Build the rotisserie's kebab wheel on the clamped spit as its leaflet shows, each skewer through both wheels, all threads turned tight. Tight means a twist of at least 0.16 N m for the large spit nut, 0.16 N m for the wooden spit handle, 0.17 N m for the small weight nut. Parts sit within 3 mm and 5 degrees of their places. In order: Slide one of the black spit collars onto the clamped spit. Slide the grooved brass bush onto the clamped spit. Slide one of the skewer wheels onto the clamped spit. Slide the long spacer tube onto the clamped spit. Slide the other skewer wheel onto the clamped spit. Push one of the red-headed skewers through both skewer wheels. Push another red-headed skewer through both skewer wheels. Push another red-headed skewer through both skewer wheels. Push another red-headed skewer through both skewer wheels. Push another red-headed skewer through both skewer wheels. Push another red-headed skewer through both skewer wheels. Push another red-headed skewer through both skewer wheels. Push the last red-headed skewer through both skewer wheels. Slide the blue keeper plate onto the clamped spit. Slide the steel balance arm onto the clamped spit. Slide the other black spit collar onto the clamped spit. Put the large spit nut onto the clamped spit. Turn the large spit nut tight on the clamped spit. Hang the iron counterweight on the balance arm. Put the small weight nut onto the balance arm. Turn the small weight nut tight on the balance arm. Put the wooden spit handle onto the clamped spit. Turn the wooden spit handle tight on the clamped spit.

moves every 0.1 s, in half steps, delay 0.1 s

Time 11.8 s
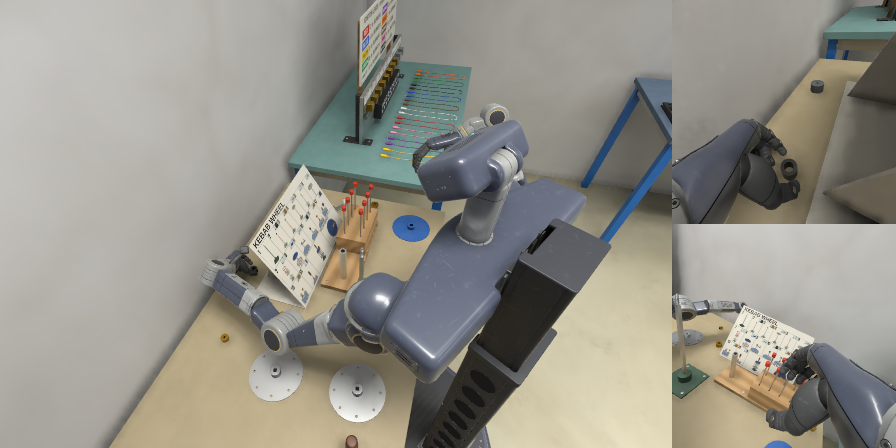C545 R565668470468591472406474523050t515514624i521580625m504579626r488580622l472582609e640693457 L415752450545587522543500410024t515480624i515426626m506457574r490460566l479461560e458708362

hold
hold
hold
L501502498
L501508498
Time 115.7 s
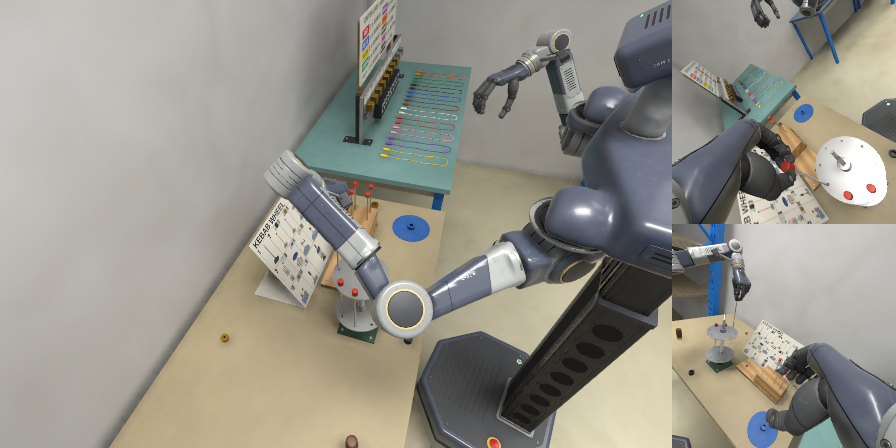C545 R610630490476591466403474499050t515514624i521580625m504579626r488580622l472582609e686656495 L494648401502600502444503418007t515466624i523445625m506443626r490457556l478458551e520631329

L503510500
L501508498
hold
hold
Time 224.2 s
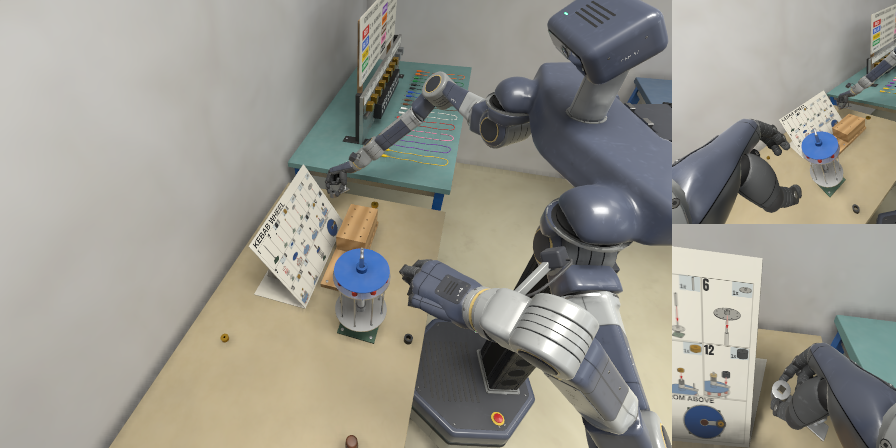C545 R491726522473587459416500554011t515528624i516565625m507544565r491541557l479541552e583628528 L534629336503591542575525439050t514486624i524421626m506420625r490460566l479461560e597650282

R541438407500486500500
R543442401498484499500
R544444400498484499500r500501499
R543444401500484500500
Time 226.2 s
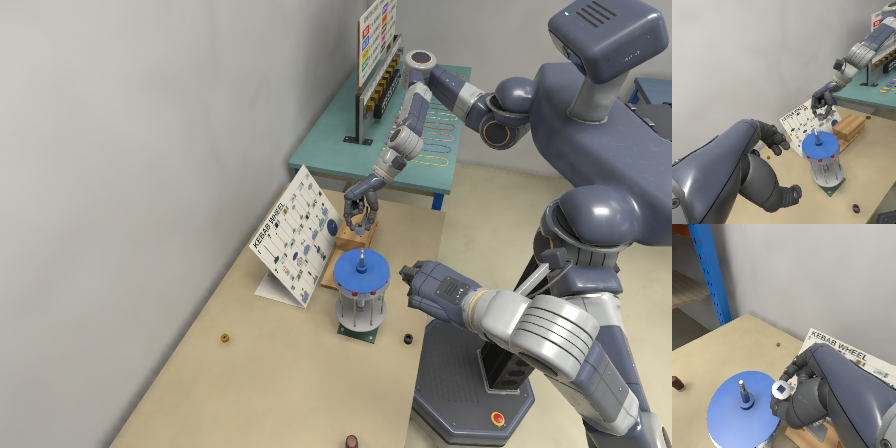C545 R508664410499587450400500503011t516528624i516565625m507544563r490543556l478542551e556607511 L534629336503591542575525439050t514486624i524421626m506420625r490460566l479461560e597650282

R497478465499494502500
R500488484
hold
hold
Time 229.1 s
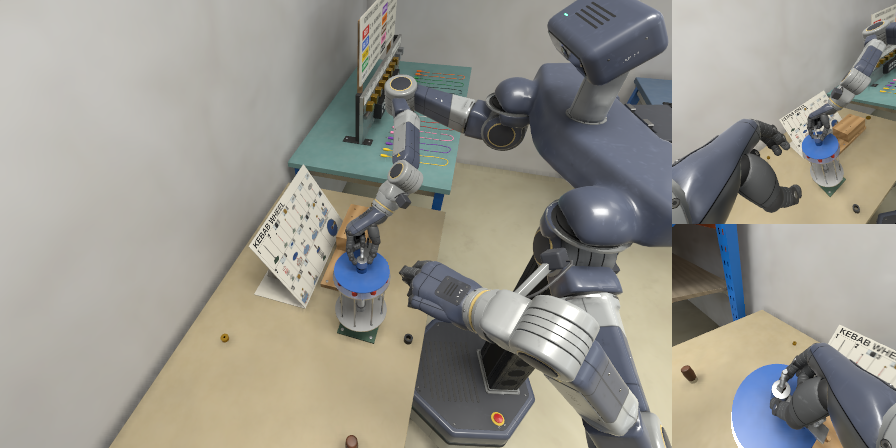C545 R509680396500588452400497495011t516529624i516565625m507544563r490543556l478542551e544620499 L534629336503591542575525439050t514486624i524421626m506420625r490460566l479461560e597650282

hold
Rt501518495m500501500
hold
Rt500514496i502486496
Rt500505499i500495499m500499500
Rt500499500i500501500
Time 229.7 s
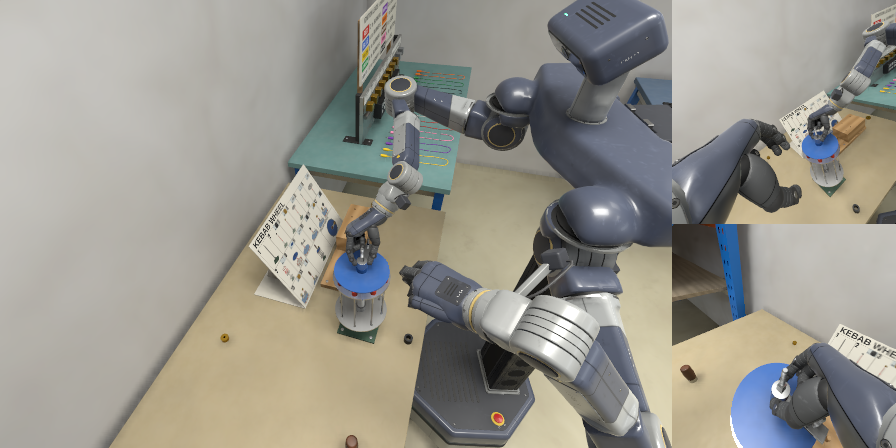C545 R509681396500588452400497495012t516528624i516566625m507545563r490543556l478542551e544620499 L534629336503591542575525439050t514486624i524421626m506420625r490460566l479461560e597650282

Rt500498500i500502500
R502498501t500497500i500503500
Rt500496500i500503500
Rt500490500i500509500m500499505r500500503l500499501
Rt499491500m500498507r500499504l500498505
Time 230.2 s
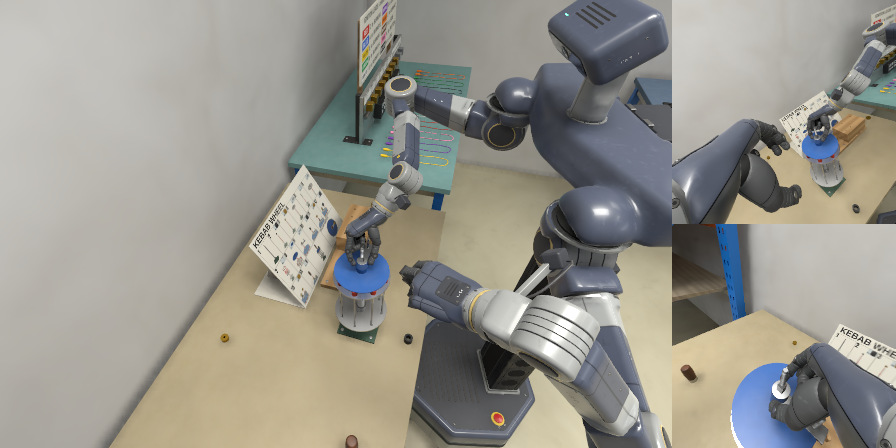C545 R509681396500588452400497495018t516524624i515570625m507544563r490543556l478542551e544620499 L534629336503591542575525439050t514486624i524421626m506420625r490460566l479461560e597650282

R503498502t499493500i500506500m500500508r500498507l500499504
Rm500501506r500499504l500499503
Rm500501504r500501503l500500502
Rr500500502
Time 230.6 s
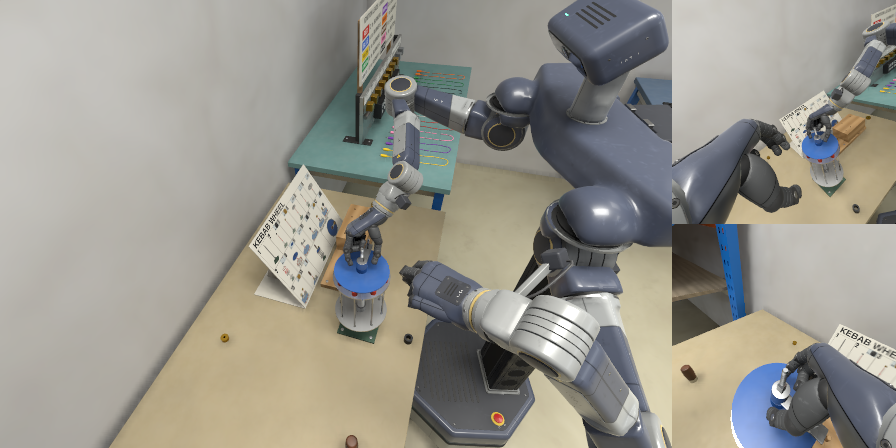C545 R509681396500588452400497495030t515516624i515578625m507544572r490541563l478540556e544620499 L534629336503591542575525439050t514486624i524421626m506420625r490460566l479461560e597650282

Rm500500501r500500502l501500502
R502498501
R502492504m500500501r500500502l500500502
R503476512r500499501
R504458527r500499501l500500501e520458523
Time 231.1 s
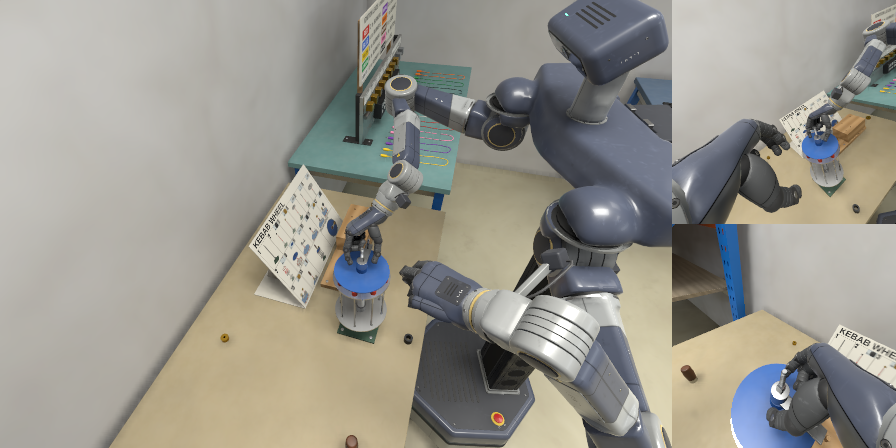C545 R509679397500588452400497495030t515515624i515578625m507544574r490541566l478540559e545618500 L534629336503591542575525439050t514486624i524421626m506420625r490460566l479461560e597650282

R511440544e537438537
R519434559l501499501e556434552
R545470569e567466564
R568518572
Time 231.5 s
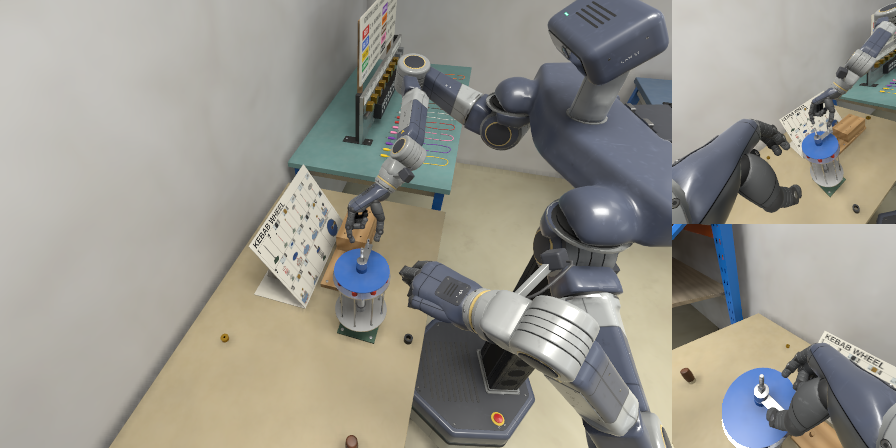C545 R514668409499588452400497495030t515515624i515578625m506544574r490540566l479539560e556607511 L534629336503591542575526439050t514486624i524421626m506420625r490460566l479461560e597650282

R577556564500498497500
R577576551
R576586540498500499500e563590543 Le497500500
R575590531498500499500
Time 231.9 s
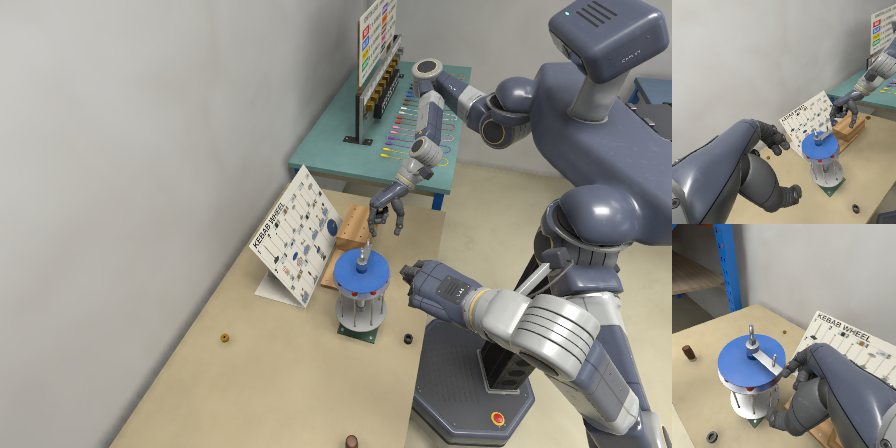C545 R529681420501587451400498495030t515515624i515578625m506544574r490540566l479539560e568617521 L534629336503591542575525439050t514486624i524421626m506420625r490460566l479461560e597650282

R569594516
R559598496e554614500
R545602472501500498500e527616476
R533600449e507614457
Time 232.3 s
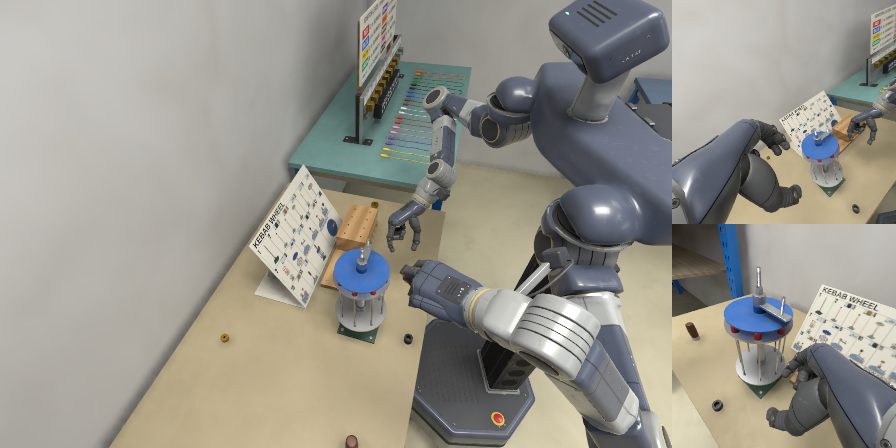C545 R543702421501587451400498495030t515515624i515578625m506544574r490540566l479539560e582642525 L534629336503591542575525439050t514486624i524421626m506420625r490460566l479461560e597650282

R518594433e492610440
R507588421498500499500
R502584417
R501580419
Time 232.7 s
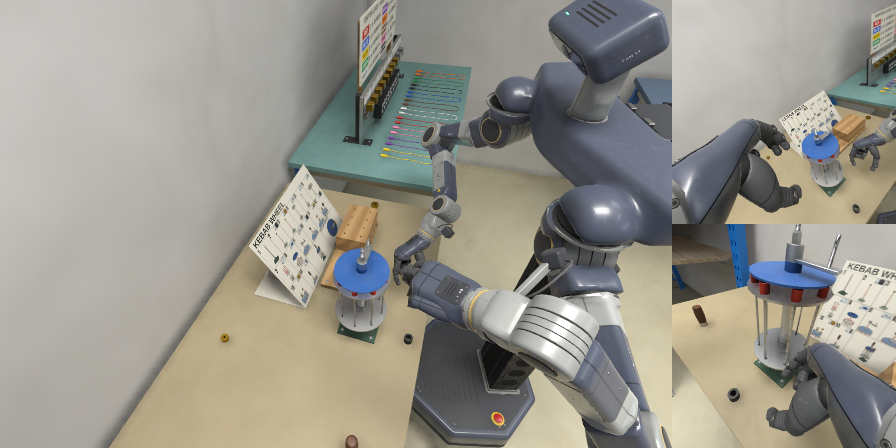C545 R546723406502587450400500495030t515515624i515578625m506544574r490540566l479539560e582666512 L534629336503591542575525439050t514486624i524421626m506420625r490460566l479461560e596650282

R500570426500500500500
R499558438
R499542456500500500500
R498528473
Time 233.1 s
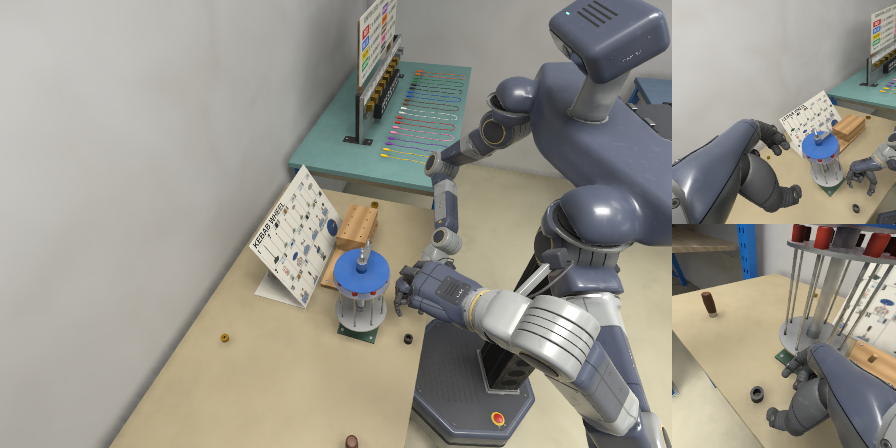C545 R546738390503587450400500494030t515515624i515578625m506544574r490540566l479539560e584682495 L534629336503591542575525439050t514486624i524421626m506420625r490460566l479461560e597650282

R499512489
R498502499
hold
hold
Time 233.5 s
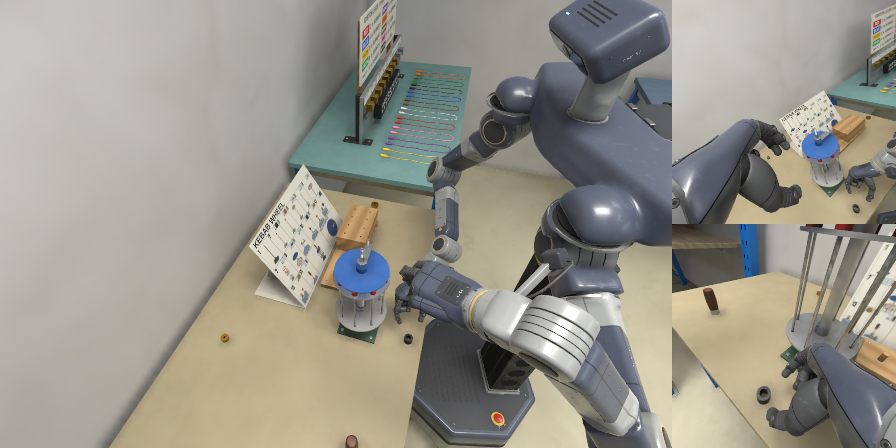C545 R545741387503587450400500494030t515515624i515578625m506544574r490540566l479539560e585685491 L534629336503591542575525439050t514486624i524421626m506420625r490460566l479461560e596650282

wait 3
R500498503
hold
R502498501
hold
hold
R499518489t500501500i500499500e497508488
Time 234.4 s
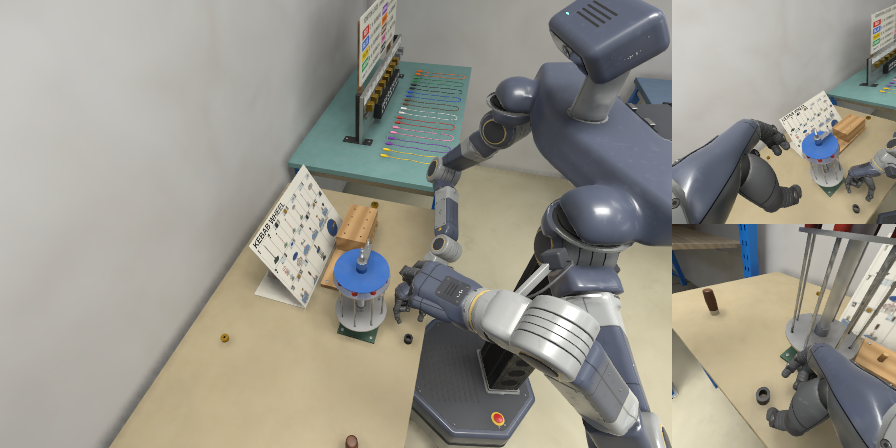C545 R545740387503587450400500494030t515515624i515578625m506544574r490540566l479539560e585685491 L534629336503591542575525439050t514486624i524421626m506420625r490460566l479461560e597650282

R497538478t500507500i500494500m500500499r500500499l500500499
R498548473t500503500i500497500m499500500r499500500
R500546474t500505500i500495500r500500499
R501538480t501512498i501488498m500500497r500501498l500501498
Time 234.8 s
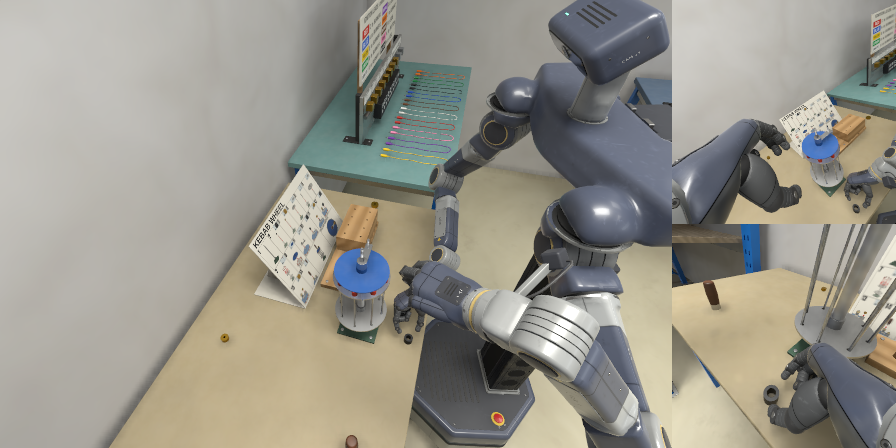C545 R544749382503587450400500494024t515520624i515574625m506544574r490540566l479539559e586688486 L534629336503591542575525439050t514486624i524421626m506420625r490460566l479461560e596650282

R503528487t500503500i500496500m501500500r501500500l501500500
R502514494t500497500i500504500m500500501r500500501l500500501
Rt499493501m500500502
hold
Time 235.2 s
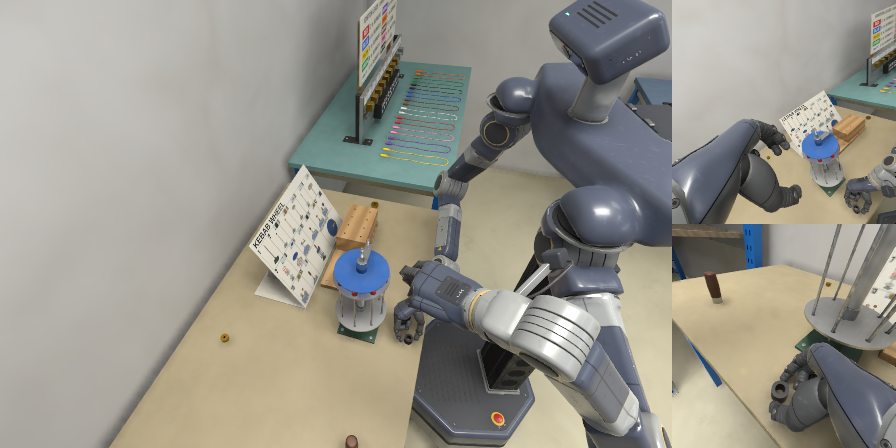C545 R544754379503587450400500494020t515522624i516571625m506543574r490540566l479539559e589691481 L534629336503591542575525439050t514486624i524421626m506420625r490460566l479461560e596650282

hold
Rt500505500i499497500
Rt500506500
Ri500496500
Rt500504500i500496500
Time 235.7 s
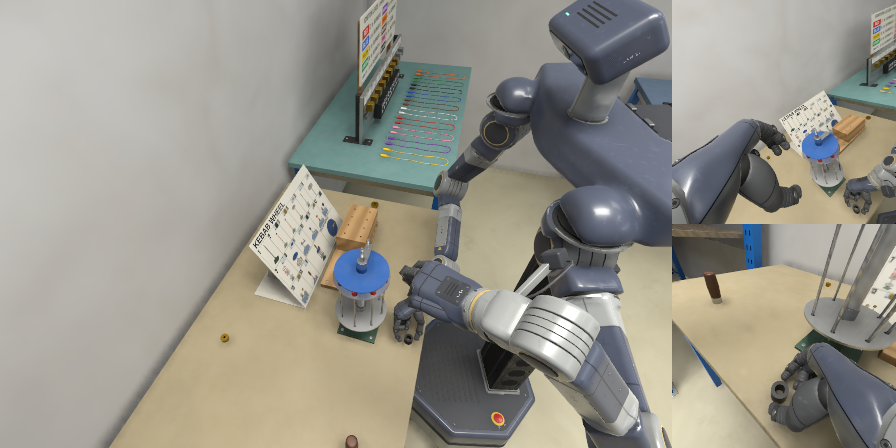C545 R544754380503587450400500494019t515524624i515572625m506543574r490540566l478539560e589691481 L534629336503591542575525439050t514486624i524421626m506420625r490460566l479461560e596650282

Rt500504500i500496500
Rt500504500i500496500
Rt500504500i500496500
Rt500504500i500495500
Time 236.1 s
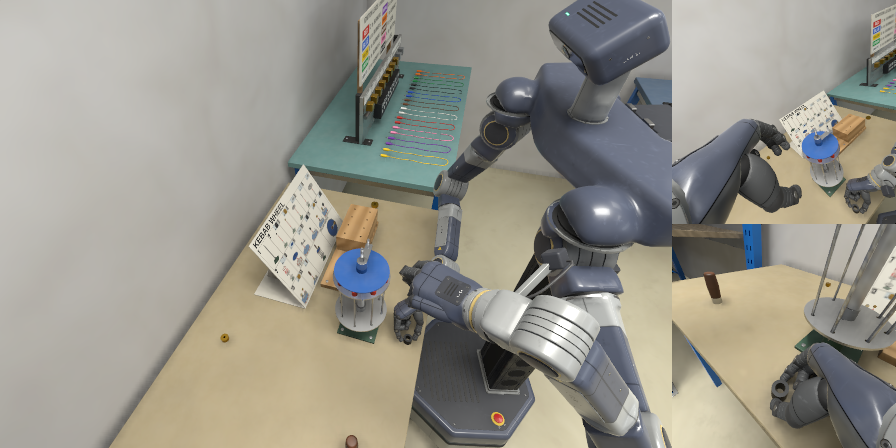C545 R544754380503587450400500494012t515529624i515568625m506543574r490540566l478539560e589691481 L534629336503591542575525439050t514486624i524421626m506420625r490460566l479461560e596650282

Rt500502499i500497499
Rt500507498i501493498m500500498r500500498l501500498
Rt501512496i502488496m500500497r500500497
Ri502489497m500500497l501500497
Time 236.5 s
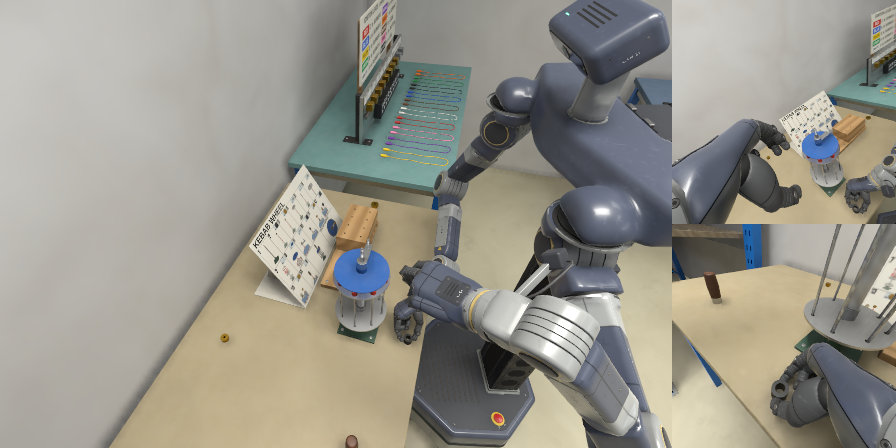C545 R544754380503587450400500494011t515529624i515566625m506544574r490540565l479539559e589691481 L534629336503591542575525439050t514486624i524421626m506420625r490460566l479461560e596650282

R502498501498500499500t501512496i502489497m500500497r500500497
R502484501t501512497m500500497r500500497l501500497
R502464501m500500497r500500497
R502442501m500500497r500500497l500500498
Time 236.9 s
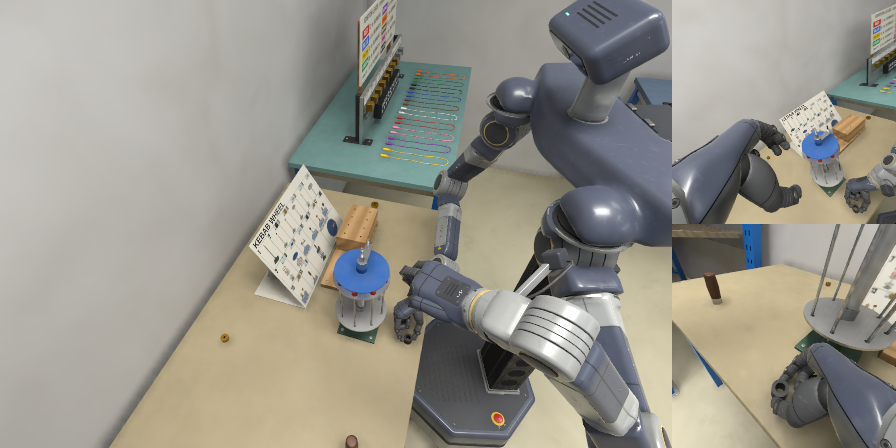C545 R544753379503586450400501494009t515530624i516566625m506544570r490540562l479539556e589691481 L534629336503591542575525439050t514486624i524421626m506420625r490460566l479461560e596650282

R502422501i501489497m500500497r500501497l500500498
R502400501500498500500
R503386500500496500500m500500497r500501498l500501498
R502380501500496500500
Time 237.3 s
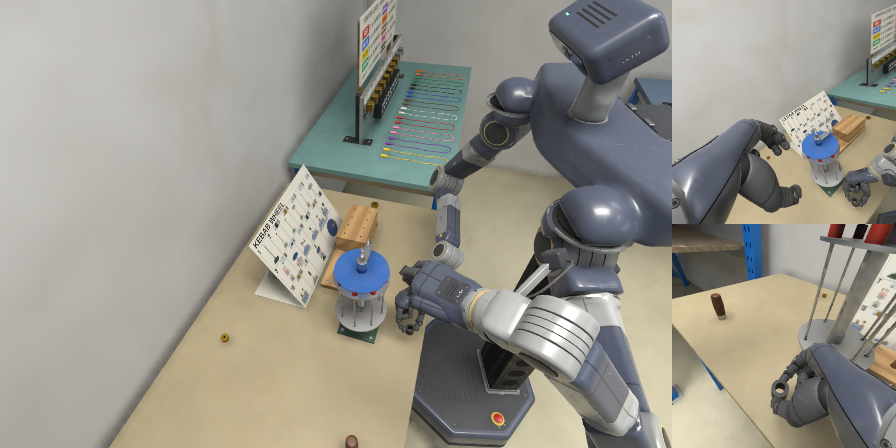C545 R544732379504586450400501494009t515530624i516566625m507544566r490541558l479539553e584688485 L534629336503591542575525439050t514486624i524421626m506420625r490460566l479461560e596650282

R502378501500496500500e480496489
R502378501m500501498r499501499l500501499e480502477
R503380500500496500500e477504464
R502380501e461498456
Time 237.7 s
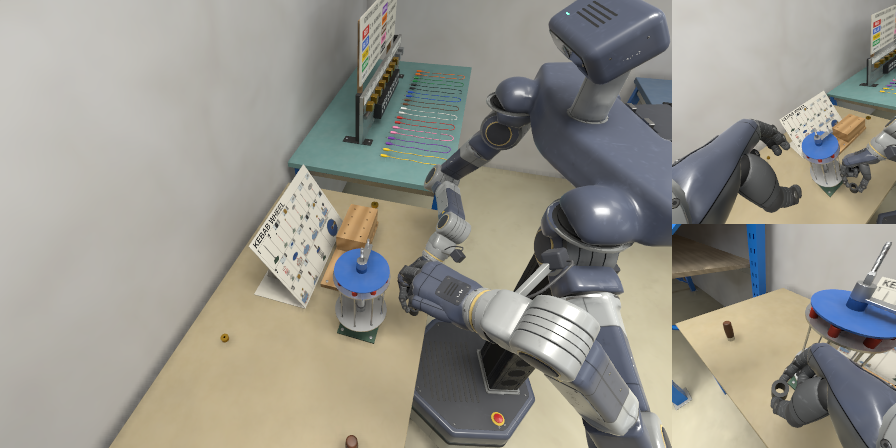C545 R544706380505586450400501491010t515530624i516566625m507544563r490541557l478541551e580688480 L534629336503591542575525439050t514486624i524421626m506420625r490460566l479461560e596650282

R502380501500496500500r500502499l500501500e432482454
R500380503e408464452
R496378505499498502500e399448450
R484380510499496502500e404436460
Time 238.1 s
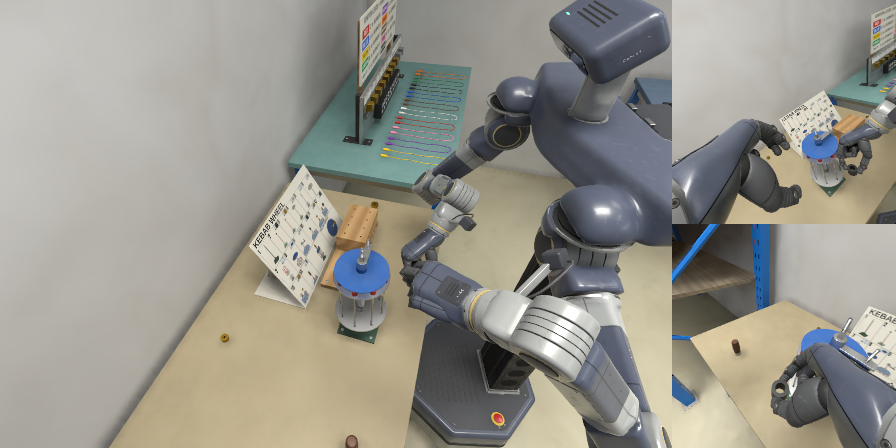C545 R544683380506587451401501489010t515530624i516566625m507545562r490543556l478542551e567684472 L534629336503591542575525439050t514486624i524421626m506420625r490460566l479461560e597650282

R468388521500494500500e420432475
R443414536e450448508
R419446550498496499500
R403480561497496500500
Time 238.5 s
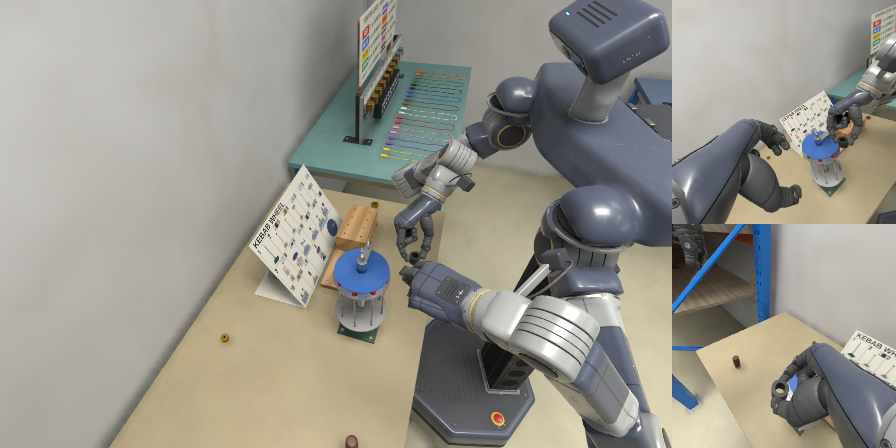C545 R537659384508587451401500485010t515530624i516566625m507545562r490543556l478542551e550671467 L534629336503591542575525439050t514486624i524421626m506420625r490460566l479461560e597650282

R400504564499496502500
R413516558
R427518547500498500500
R448514533e510502523
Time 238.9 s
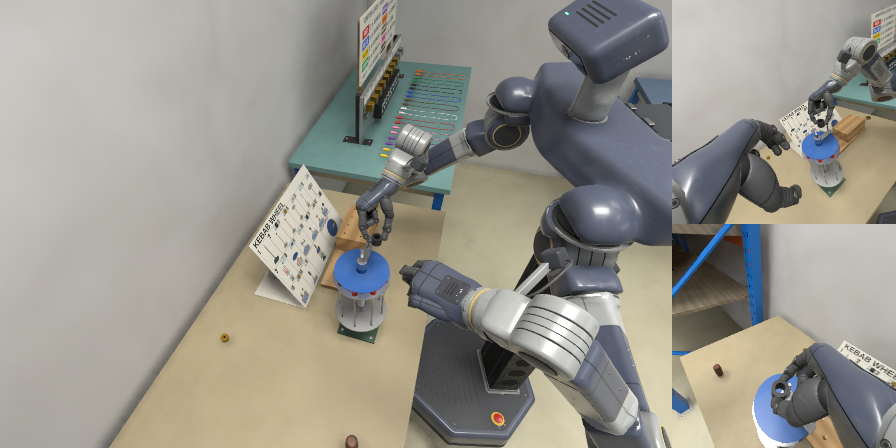C545 R516658397509586451402501482010t515530624i516566625m507545562r490543556l478542551e554672478 L534629336503591542575525439050t514486624i524421626m506420625r490460566l479461560e597650282

R467508522499500502500
R486504512
R498500506
hold
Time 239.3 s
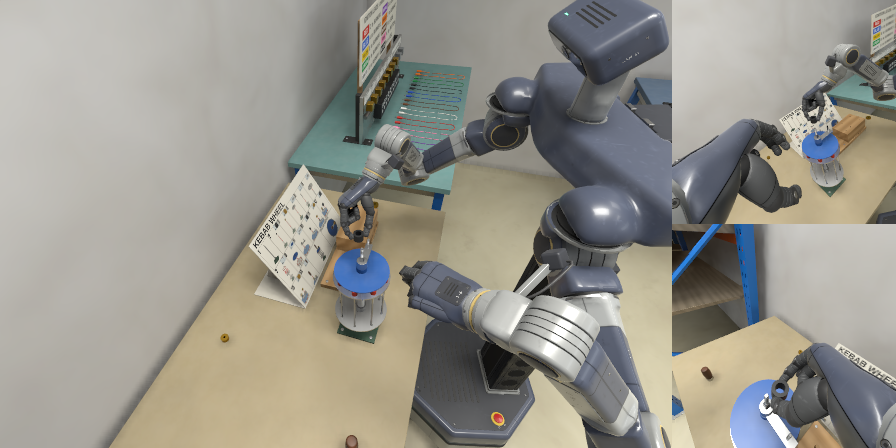C545 R507661402510586450402501481010t515530624i516566625m507545562r490543556l478542551e556672481 L534629336503591542575525439050t514486624i524421626m506420625r490460566l479461560e597650282

hold
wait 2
R504500501
hold
hold
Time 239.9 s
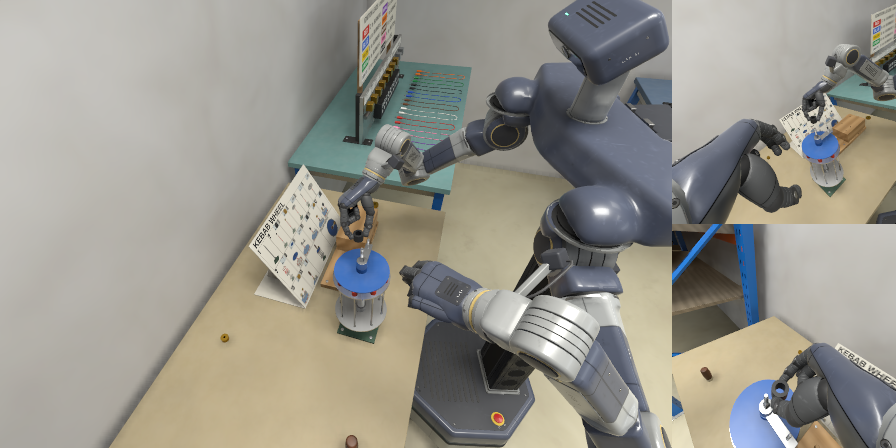C545 R507661402510586450402500482010t515530624i516566625m507545562r490543556l478542551e556672481 L534629336503591542575525439050t514486624i524421626m506420625r490460566l479461560e597650282

hold
R507502491501500498500
R513504480
R513506480501500498500
R510506485501500498500
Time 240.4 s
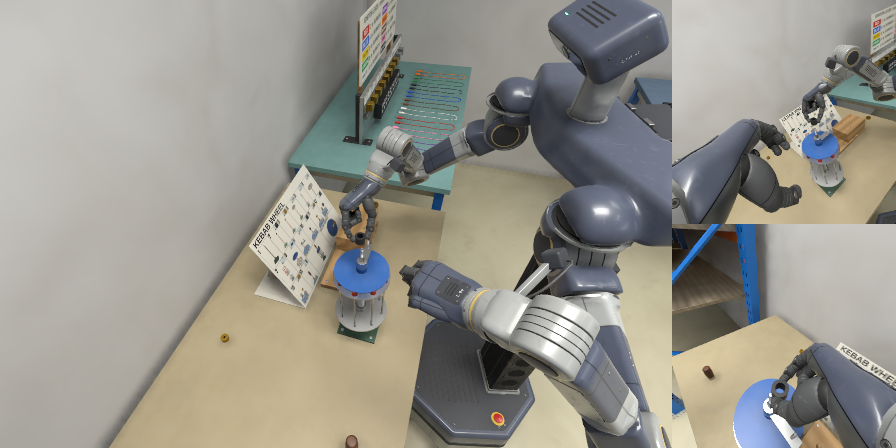C545 R509662399510587451402501482010t515530624i516566625m507545562r490543556l478542551e555672479 L534629336503591542575525439050t514486624i524421626m506420625r490460566l479461560e597650282

R506510492
R503514500
R503518502
R503520502
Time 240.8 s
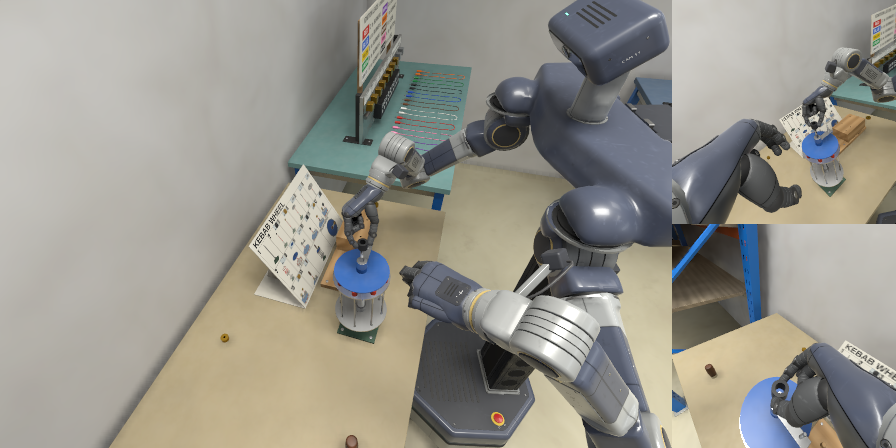C545 R509664397511587452402502482010t515530624i516566625m507545562r490543556l478542551e556673478 L534629336503591542575525439050t514486624i524421626m506420625r490460566l479461560e597650282

R503522502
R503524502
R502528501
R502528501
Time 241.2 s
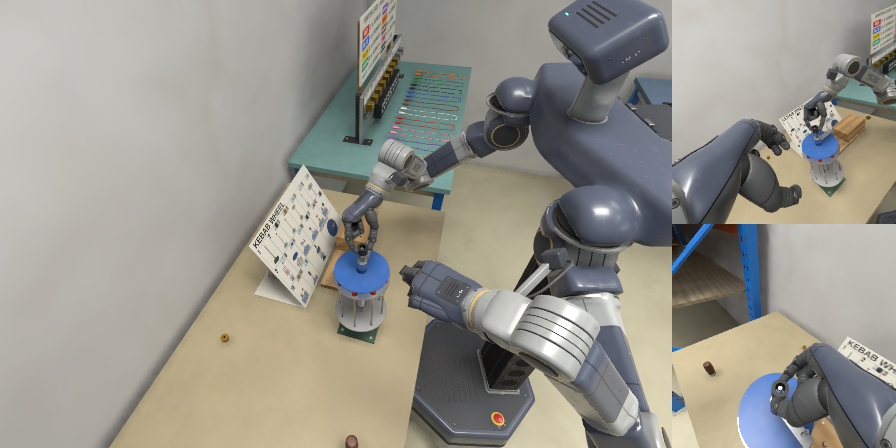C545 R510669397511587451402502482010t515530624i516566625m507545562r490543556l478542551e559676478 L534629336503591542575525439050t514486624i524421626m506420625r490460566l479461560e597650282

R502526504
R503520502e513506506
R503514502
R503508502
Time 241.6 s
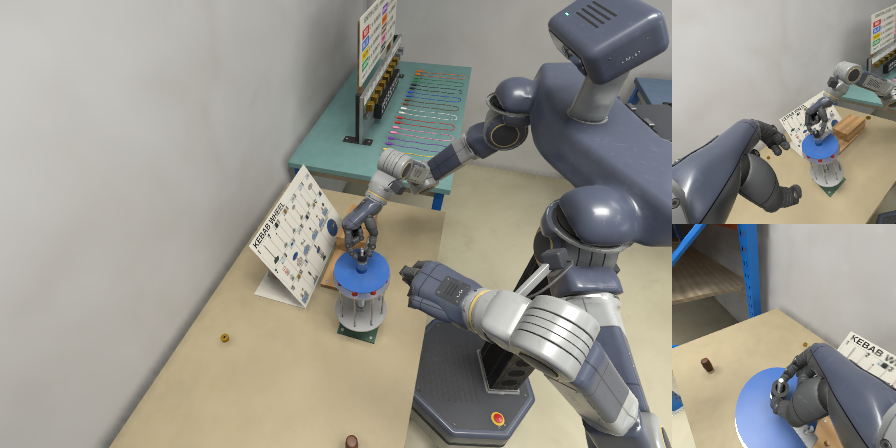C545 R509675397511587451402502482010t515530624i516566625m507545562r490543556l478542551e563679479 L534629336503591542575525439050t514486624i524421626m506420625r490460566l479461560e597650282

R503504502
hold
hold
Rt502509498i501491498
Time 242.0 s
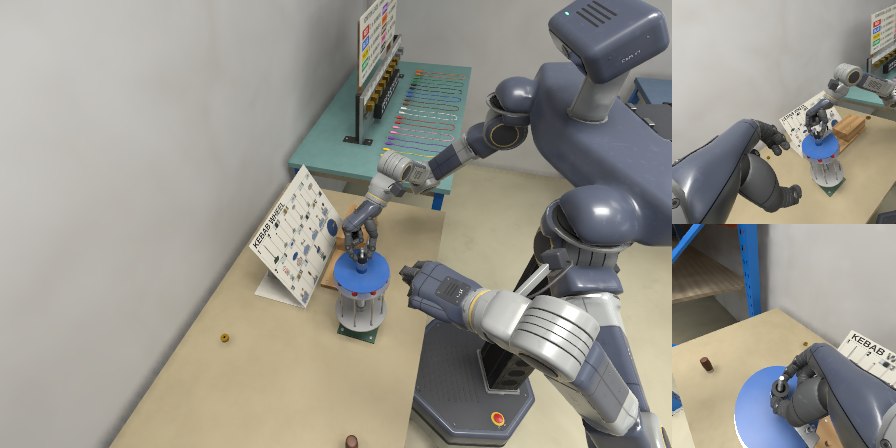C545 R509676397511587451402502482010t515531624i516566625m507545562r490543556l478542551e564680479 L534629336503591542575525439050t514486624i524421626m506420625r490460566l479461560e597650282

Rt500503499i500497499
Rt500499500i500501500
Rt499498500i500502500
R502498501t500497500i501503500
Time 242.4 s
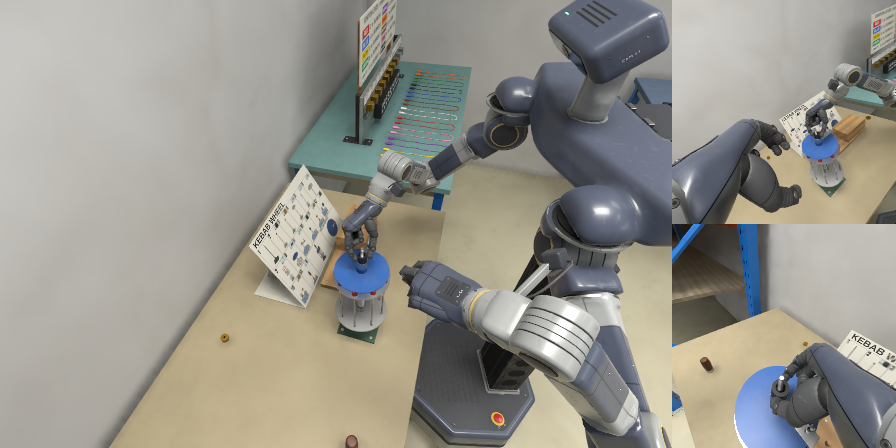C545 R510676397511587451402502482012t516529624i515568625m507545562r490543556l478542551e564680479 L534629336503591542575525439050t514486624i524421626m506420625r490460566l479461560e597650282

Rt500496500i500504500
Rt500486500i500512500m500499505r500498504l501498502
Rt500486500m500499506r500499503l500499503
Rt500489500m500500506r500498507l501498505
